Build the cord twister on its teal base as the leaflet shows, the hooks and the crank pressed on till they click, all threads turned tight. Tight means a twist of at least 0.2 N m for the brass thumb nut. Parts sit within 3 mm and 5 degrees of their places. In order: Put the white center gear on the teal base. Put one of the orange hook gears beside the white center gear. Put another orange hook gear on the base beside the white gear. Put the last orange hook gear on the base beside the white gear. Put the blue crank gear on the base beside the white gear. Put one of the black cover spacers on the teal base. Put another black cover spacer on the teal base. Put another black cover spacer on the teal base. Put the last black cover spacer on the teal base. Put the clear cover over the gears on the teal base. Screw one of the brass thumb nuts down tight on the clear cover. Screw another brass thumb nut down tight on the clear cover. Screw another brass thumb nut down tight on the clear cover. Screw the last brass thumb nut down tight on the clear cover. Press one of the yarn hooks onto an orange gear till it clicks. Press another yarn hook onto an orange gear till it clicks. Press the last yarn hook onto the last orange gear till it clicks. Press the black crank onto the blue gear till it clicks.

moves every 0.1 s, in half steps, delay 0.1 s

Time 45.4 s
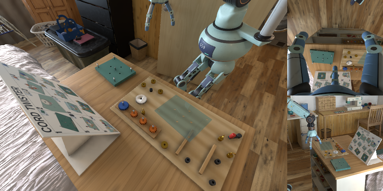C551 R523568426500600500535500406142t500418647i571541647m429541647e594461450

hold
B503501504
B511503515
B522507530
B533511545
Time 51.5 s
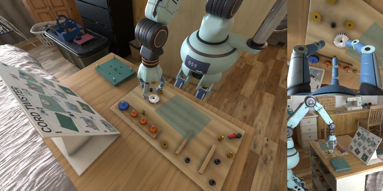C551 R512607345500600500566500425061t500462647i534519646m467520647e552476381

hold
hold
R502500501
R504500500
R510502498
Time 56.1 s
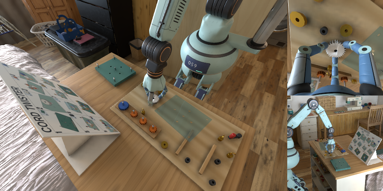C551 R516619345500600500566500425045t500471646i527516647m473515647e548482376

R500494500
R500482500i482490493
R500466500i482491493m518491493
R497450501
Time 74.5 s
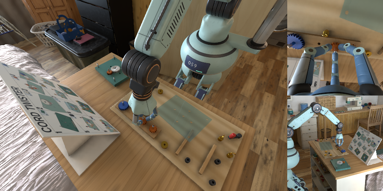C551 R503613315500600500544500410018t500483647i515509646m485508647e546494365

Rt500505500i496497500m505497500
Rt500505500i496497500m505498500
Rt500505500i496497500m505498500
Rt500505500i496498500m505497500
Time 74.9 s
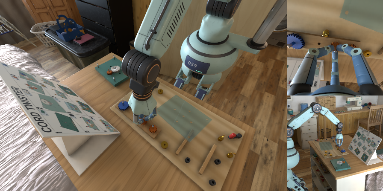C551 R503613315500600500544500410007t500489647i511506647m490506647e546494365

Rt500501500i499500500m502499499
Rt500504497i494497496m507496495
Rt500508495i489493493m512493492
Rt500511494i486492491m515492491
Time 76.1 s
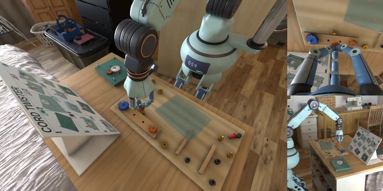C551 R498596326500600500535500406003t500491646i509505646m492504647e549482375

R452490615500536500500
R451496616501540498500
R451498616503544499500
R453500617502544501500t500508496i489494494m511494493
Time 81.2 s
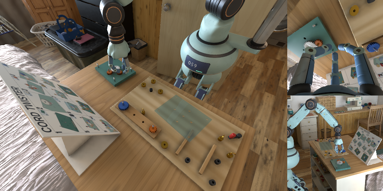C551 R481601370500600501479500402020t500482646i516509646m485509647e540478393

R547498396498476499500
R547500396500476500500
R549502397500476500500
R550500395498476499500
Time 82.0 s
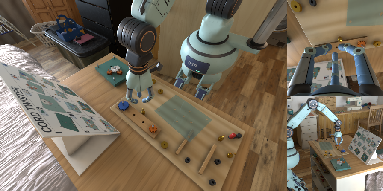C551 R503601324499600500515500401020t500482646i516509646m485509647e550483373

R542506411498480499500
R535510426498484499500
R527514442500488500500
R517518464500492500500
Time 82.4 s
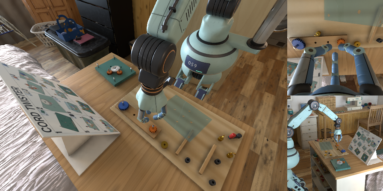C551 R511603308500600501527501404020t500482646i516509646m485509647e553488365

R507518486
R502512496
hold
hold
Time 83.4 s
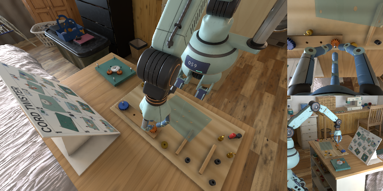C551 R513608305500600500528500404020t500482646i516509646m485509647e552492362

R500524500
R500516500
hold
hold
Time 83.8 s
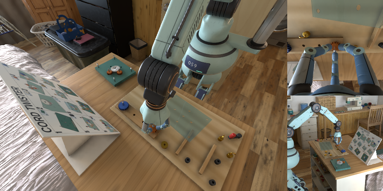C551 R513613306500600500528500404020t500482646i516509646m485509647e551494361

R500500500
hold
Rt500505500i496498500m505497500
hold
Rt500505500i496498500m505497500
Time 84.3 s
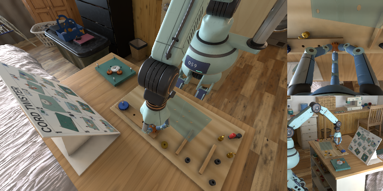C551 R513613306500600500528500404013t500486646i513508646m488507647e551494361

Rt500505500i496498500m505497499
Rt500505500i496498500m505497499
Rt500505500i496497500m505497500
Rt500501500i500499500m501499500
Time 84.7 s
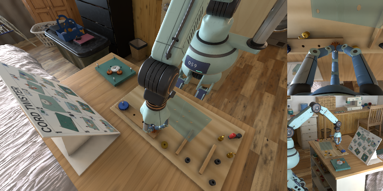C551 R513613305500600500528500404005t500490647i510506647m491505647e551494361

Rt500504498i495497497m506496496
Rt500508495i490494493m512493492
Rt500511493i486492491m514492490
R500498500t500509495i489494493m511494493
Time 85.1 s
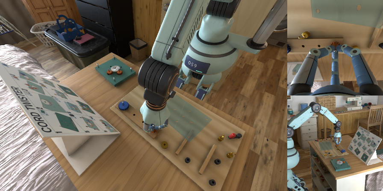C551 R513613306500600500528500404003t500491646i509505646m493504646e551494361

R500488500t500507497i491495495m509495495
R500474500
R499454502
R498438510t500507496
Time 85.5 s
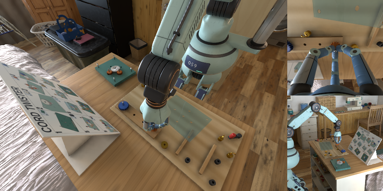C551 R513607306500600500528500404003t500491647i509506646m493504646e552491363

R486436540500492500500
R471444570500482500500
R460464594500476500500
R456482607501470498500
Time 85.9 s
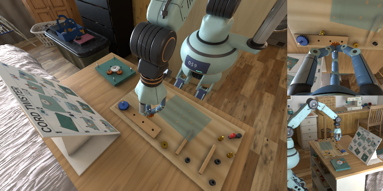C551 R507596319500600499539500408003t500491646i509506646m493504646e553481373

R455494614503464499500t500509496i489494494m511494493
R454498615502462501500t500510495i488493493m512493492
R454500615502462501500i487493492
R453500613502462501500m512492492
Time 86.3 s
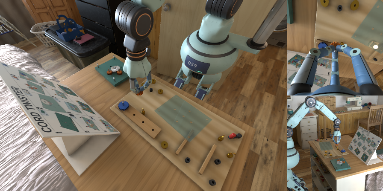C551 R498595341500600499560499420003t500491646i509506646m493504646e551476382

R453500613502462501500
R454500615502460501500m512493492
R454500615502460501500
R455500614502462501500
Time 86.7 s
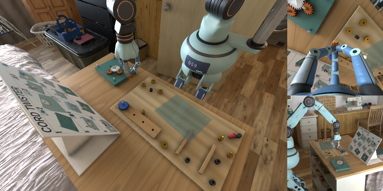C551 R486595369500600499583499444002t500491646i509506646m493504646e546473395

R454502615502464501500
R455504614502466501500
R456510607502472501500
R462520595502480501500
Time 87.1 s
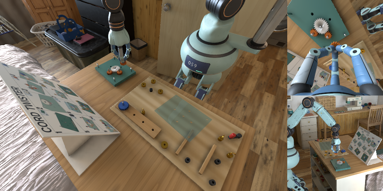C551 R476596394501600499594499466002t500491646i509506646m493504646e540474405

R472534569502488501500
R482544542t500509495i490493494m510494494
R491544518t500508496i491494495m509495495
R498532504t500507496i492495495m508495495
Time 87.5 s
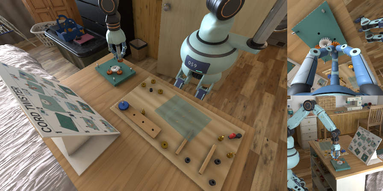C551 R472604405501600499596499471003t500491646i509505646m493504646e533480408

R501516498
hold
R500500500
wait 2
R501504498
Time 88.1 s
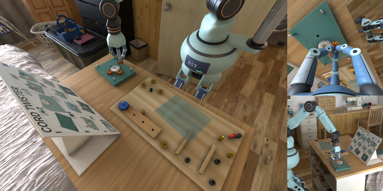C551 R472606405500600500596500471003t500491646i509505646m493504646e532480408

R502508496
R501510498
R500510500
R500510500
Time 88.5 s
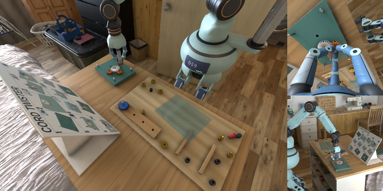C551 R472608404500600500596500471003t500491646i509505646m493504646e531481408

R500510500
R500510500
R500510500
R500510500
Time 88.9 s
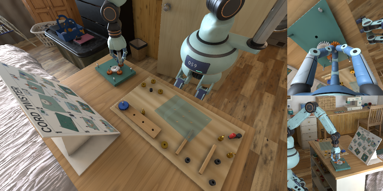C551 R472610404500600500596500471003t500491646i509505646m493504646e530482408

R500510500
R502510501
R500500500t500509495i489494494m510494494
R500498500
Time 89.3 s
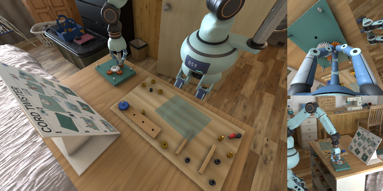C551 R472611404500600500596500471003t500491646i509505645m493504646e529483408

hold
hold
hold
hold
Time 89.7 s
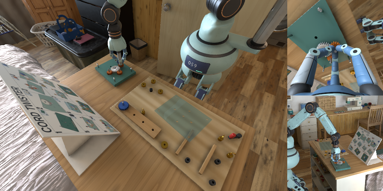C551 R472611404500600500596500471003t500491646i509505646m493504646e530483408

Rt500507497i491495496m507495496
R501502503
hold
R497504501t500508496i490494495m509495495
R496504498t500510495i489493493m510494494
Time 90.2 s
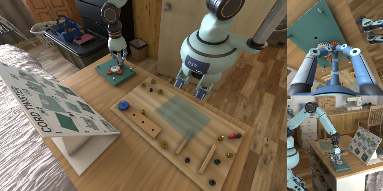C551 R472611405500600500596500471003t500491646i509505646m493504646e530483408

R500504496t500511494i488493492m512493493
R501504494
R503504495
R505504498
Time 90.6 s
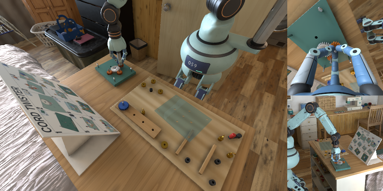C551 R472611404500600500596500471002t500491646i509505646m493504646e529483407

hold
R504504502
R502504505
hold
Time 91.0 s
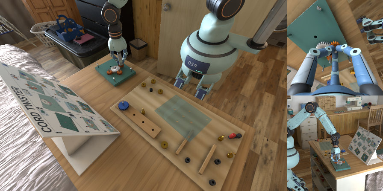C551 R472611404500600500596500471002t500491646i509505646m493504646e530483408

R497504501
hold
R498504499
hold
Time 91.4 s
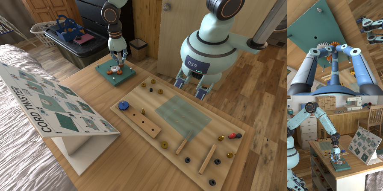C551 R472611404500600500596500471002t500491646i509505646m493504646e529483408

hold
hold
R501504503
R500506504
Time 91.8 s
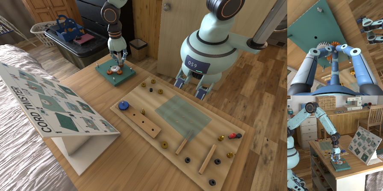C551 R472611404500600500596500471002t500491646i509505646m493504646e529483408

R496506503
R496504498
R498506495
R499506493
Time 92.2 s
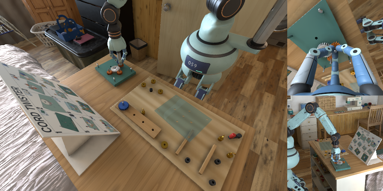C551 R471611404500600500596500471002t500491646i509505645m493504646e529483408

R503506495
R506506496
R507506499
R506506501
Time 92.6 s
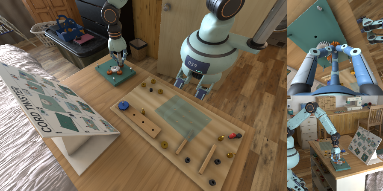C551 R472611404500600500596500471002t500491646i509505645m493504646e530483407

R505506504
R501506507
R498506504
R496506498
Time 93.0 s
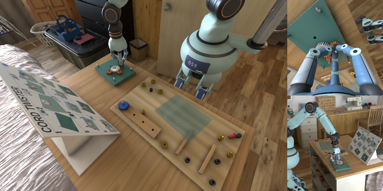C551 R472611405500600500596500471002t500491646i510505646m493504646e530483408

R497506496
hold
hold
R500502500
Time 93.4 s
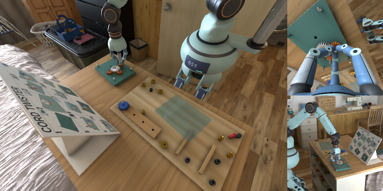C551 R472611404500600500596500471002t500491646i510505646m493504646e529483408

hold
R500500500
R500496500500502500500
R500492500500510500500t501508496i489494494m509494494
R500488500500522500500t501507497i491495496m507495496
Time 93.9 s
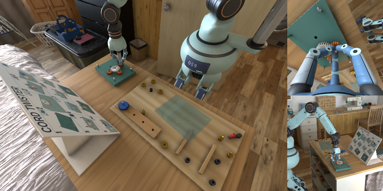C551 R472610404500600500595500468002t500491646i510506646m493504646e530482408

R500488500500532500500t501507497
R500488500500540500500t501507497i490495495
R500490500500544500500t501507496
R500492500500542500500
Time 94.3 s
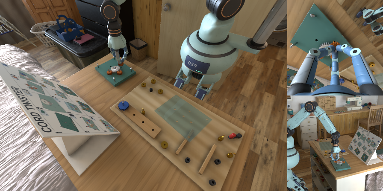C551 R472608404500600500582500443003t500491646i510506646m493504646e531481408

R500494500500534500500
R500496500500526500500t501507496i490494494
R500498500500516500500t501507496
Rt501507496
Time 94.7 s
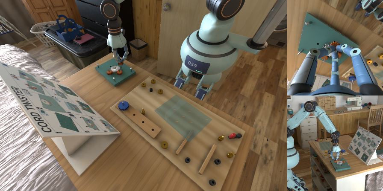C551 R472607404500600500569500427003t500491646i509506646m493504646e532480408

Rt501507497
hold
hold
R497504501
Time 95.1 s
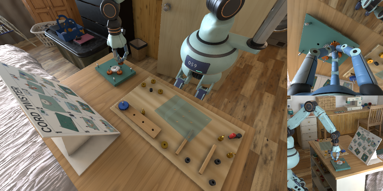C551 R472607404500600500568500427003t500491646i509506646m493504646e532480408

R497508501
R497510501
R498510499
R500510500
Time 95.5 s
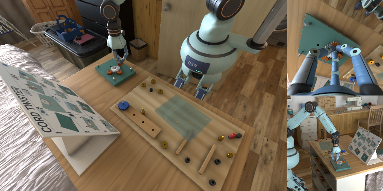C551 R472608404500600500569500427003t500491646i509506646m493504646e531481408

R500510500
R500510500
R500508500
R500508500
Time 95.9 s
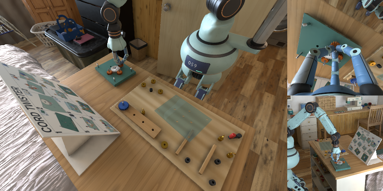C551 R471611404500600500569500427003t500491646i509506646m493504646e530483408

R500510500t501507496
R500510500
R500510500
R500510500
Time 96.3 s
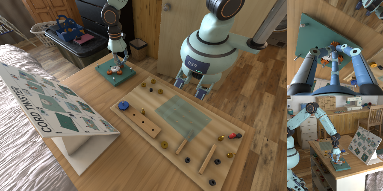C551 R471613404500600500569500427003t500491646i509506646m493504646e528484408

R500508500
R502508501t501508496i490494494m508495495
R500500500t501509496i489493494m509494494
Rt501509496
Rt501509495
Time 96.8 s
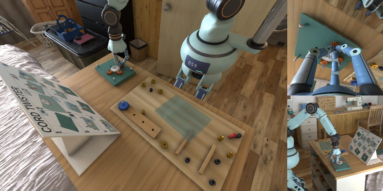C551 R471613404500600500569500427003t500491646i509505646m493504646e528484407

Rt501509495
Rt501509495
Rt501509495i488493493
Rt501504498i494497497m505497498
R502500501t500500501i500499500m501500500
R502498501t500498500i502501500m498501500
Rt500496500i504502500m497502500
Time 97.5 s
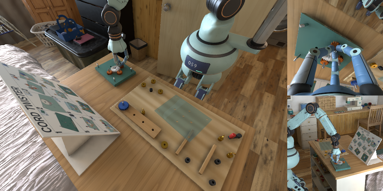C551 R472613404500600500569500427006t500489647i511506646m492504647e529484408

R500494500t500493499i506504499m493504499
R500484500i505503500
R500468496t500496500i502502500m495503500
R501454485i501500501
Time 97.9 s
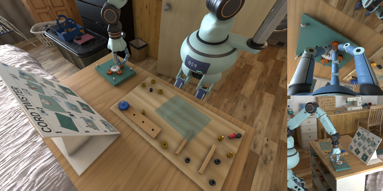C551 R472611404500600500569500427018t500483646i515509646m486508646e529483408

R505454461500502500500i500500501m499501501
R509464429500506500500
R512478404501512498500
R515490390501516498500
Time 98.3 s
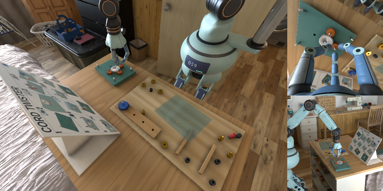C551 R474601390500600500565500424020t500482646i516509647m484509647e536478402

R514496383500518500500
R516500383498520499500
R516500383498520499500
R514500383498522499500
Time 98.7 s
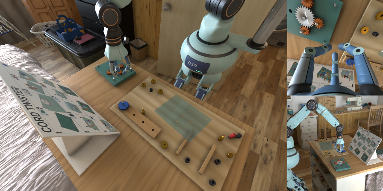C551 R477601368500600501555501416020t500482646i516509647m484509647e537480394

R514502387497522501500
R515504394497518501500
R513506407498516499500
R509510425498514499500
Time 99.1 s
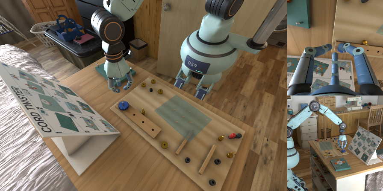C551 R480601344500600501542501409020t500482646i516509647m484509647e539485383

R505516447
R504520473
R502518490500502500500
hold
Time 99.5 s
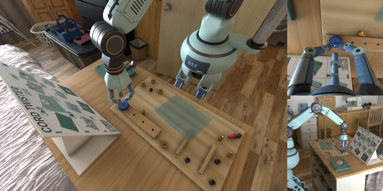C551 R482605334500600501536501407020t500482646i516509647m484509647e538491376

hold
R500500500
hold
R500506500
R499514502
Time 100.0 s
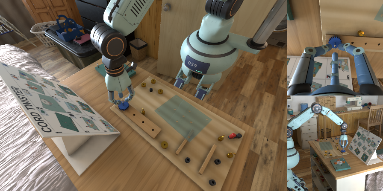C551 R482606334500600501536500407020t500482646i516509647m484509647e538492376

R499524502
R500528500
R500526500
R500520500
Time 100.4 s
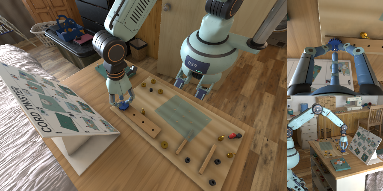C551 R482611334500600501536500407020t500482646i516509647m484509647e536494375

R500510500
hold
R500500500
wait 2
Rt500504500i495497500m505497500
hold
